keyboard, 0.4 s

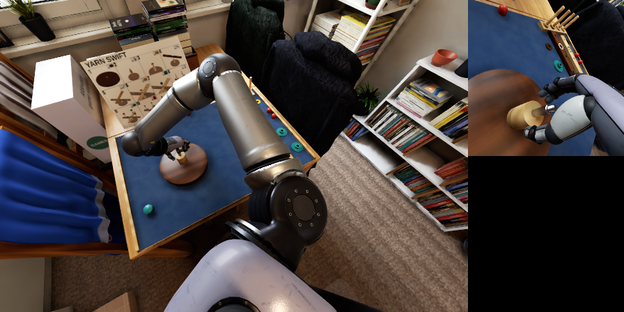R -213 560 348, 0 100 0, 66 0 75, 46, tips 10 10 104, 21 68 106, 6 69 105, -8 35 48. Base. Head -52 59. Camera 665, 0 86 51, 100 0 0

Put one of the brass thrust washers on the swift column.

> r25 z5 thumb 1 1 0 index -1 -1 0 ring 0 -1 3
